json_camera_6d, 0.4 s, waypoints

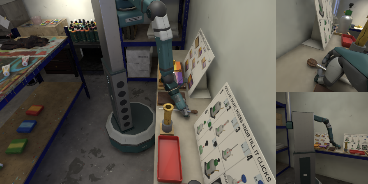R 292 122 984, 59 66 46, -11 64 -76, 12, tips 18 28 106, 17 67 108, 6 43 74. Base. Camera 735, -6 -77 -64
{"arm": {"position": [0.292, 0.122, 0.984], "rotation": [0.797, -0.402, -0.452, -0.110, 0.639, -0.762], "gripper": 0.012, "thumb": [0.018, 0.028, 0.106], "index": [0.017, 0.067, 0.108], "middle": [0.006, 0.043, 0.074]}, "base": [0.000, 0.000, 0.000]}

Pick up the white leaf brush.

{"arm": {"position": [0.292, 0.123, 0.985], "rotation": [0.798, -0.405, -0.447, -0.099, 0.643, -0.759], "gripper": 0.008, "thumb": [0.017, 0.032, 0.106], "index": [0.018, 0.062, 0.108], "middle": [0.006, 0.043, 0.074]}, "base": [0.000, 0.000, 0.000]}
